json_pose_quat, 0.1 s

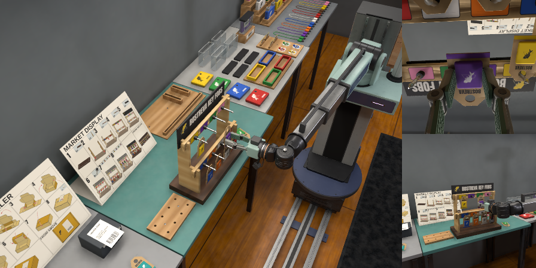R 818 -347 1039, -4 -100 -7, 100 -4 0, 35. Base. Camera 1893 95 2148, -64 -35 -68, -48 88 0
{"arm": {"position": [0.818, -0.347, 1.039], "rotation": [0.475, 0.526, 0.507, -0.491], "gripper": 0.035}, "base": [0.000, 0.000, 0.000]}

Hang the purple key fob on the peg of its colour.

{"arm": {"position": [0.849, -0.365, 1.033], "rotation": [0.488, 0.509, 0.492, -0.511], "gripper": 0.029}}
